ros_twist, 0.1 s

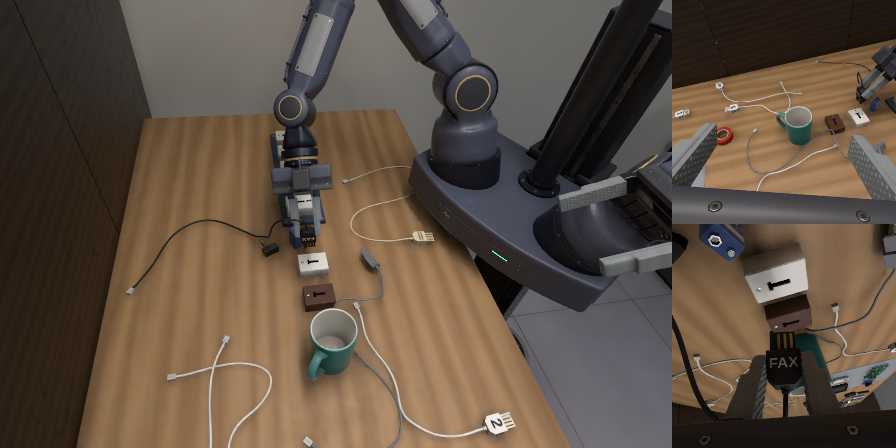R 461 -195 118, 30 60 -74, -81 57 14, 28. L 348 179 380, 69 -55 -47, -69 -71 -18, 110. Base. Camera 795 229 709, -48 -50 -73, -77 63 8

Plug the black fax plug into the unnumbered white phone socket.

right_twist: {linear: {x: -0.036, y: 0.008, z: -0.066}, angular: {x: -0.18, y: -0.23, z: 0.31}}
right_gripper: {position: 0.000}
left_twist: {linear: {x: 0.000, y: 0.000, z: 0.000}, angular: {x: 0.00, y: 0.00, z: 0.00}}
left_gripper: {position: 0.110}
cmd_vel: {linear: {x: 0.000, y: 0.000}, angular: {z: 0.00}}
